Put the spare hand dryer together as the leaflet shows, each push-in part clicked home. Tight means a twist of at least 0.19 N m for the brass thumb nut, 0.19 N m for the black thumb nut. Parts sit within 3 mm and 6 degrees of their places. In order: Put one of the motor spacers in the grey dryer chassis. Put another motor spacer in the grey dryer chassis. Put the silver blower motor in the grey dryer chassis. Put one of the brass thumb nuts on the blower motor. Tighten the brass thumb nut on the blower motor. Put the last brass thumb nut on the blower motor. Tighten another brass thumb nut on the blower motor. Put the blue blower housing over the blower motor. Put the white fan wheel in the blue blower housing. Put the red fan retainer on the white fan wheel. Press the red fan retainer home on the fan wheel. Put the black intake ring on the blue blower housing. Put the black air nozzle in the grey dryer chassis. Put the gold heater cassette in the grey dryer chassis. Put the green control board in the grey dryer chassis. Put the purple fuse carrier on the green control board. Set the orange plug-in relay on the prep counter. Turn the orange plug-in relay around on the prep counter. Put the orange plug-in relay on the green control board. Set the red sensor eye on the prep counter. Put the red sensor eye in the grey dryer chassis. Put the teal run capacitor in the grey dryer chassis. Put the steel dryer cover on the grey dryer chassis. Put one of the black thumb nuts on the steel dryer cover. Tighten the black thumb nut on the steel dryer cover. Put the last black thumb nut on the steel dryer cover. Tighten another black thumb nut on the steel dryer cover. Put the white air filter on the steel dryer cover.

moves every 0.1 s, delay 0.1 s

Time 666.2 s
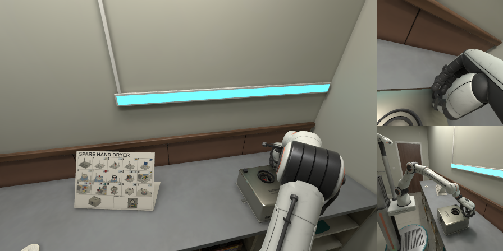C528 R626659426501600503544496590013t515547676i534579677m510585679r485560580l469559573e562560311

hold
R499498498500506500500t514543482
R499498498500513500500
R499498498500516500500
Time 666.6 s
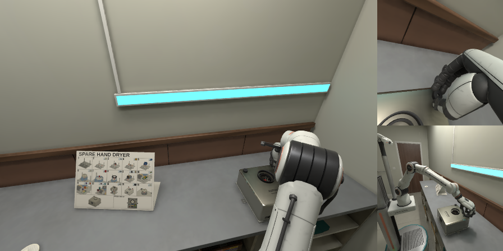C528 R626659426502600503547496588014t516547676i534580677m511585679r485561580l469559573e561559311

R499498498500516500500t516543482m496474487
R499498499499516500500t518543482
R499498499499513500500
R499498499500508499500t520542482i495483493
